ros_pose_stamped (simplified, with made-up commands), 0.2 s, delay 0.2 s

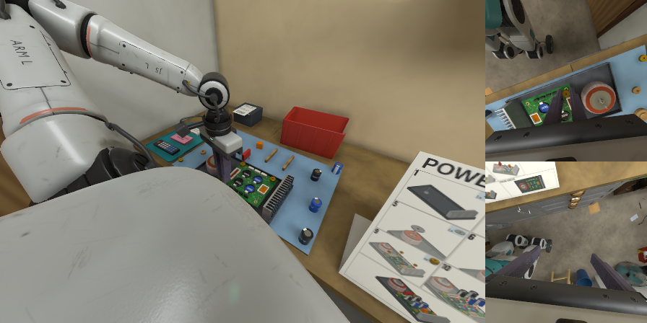R 275 -416 216, 0 0 -100, 0 -100 0, 128. L 252 396 66, 0 0 -100, -14 99 0, 17. Base. Head 58 42. Camera 115 70 441, 40 63 -67, 84 -54 0
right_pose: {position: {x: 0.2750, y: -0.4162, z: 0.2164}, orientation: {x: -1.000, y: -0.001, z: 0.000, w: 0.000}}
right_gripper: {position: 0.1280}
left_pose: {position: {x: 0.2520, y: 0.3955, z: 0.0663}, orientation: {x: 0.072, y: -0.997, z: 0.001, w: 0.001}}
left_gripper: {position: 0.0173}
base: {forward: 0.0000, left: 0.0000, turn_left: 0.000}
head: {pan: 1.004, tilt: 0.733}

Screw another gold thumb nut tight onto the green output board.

right_pose: {position: {x: 0.2750, y: -0.4161, z: 0.2164}, orientation: {x: -1.000, y: -0.001, z: 0.000, w: 0.000}}
left_pose: {position: {x: 0.2508, y: 0.3965, z: 0.0575}, orientation: {x: 0.072, y: -0.997, z: 0.001, w: 0.001}}
left_gripper: {position: 0.0003}
head: {pan: 1.002, tilt: 0.733}
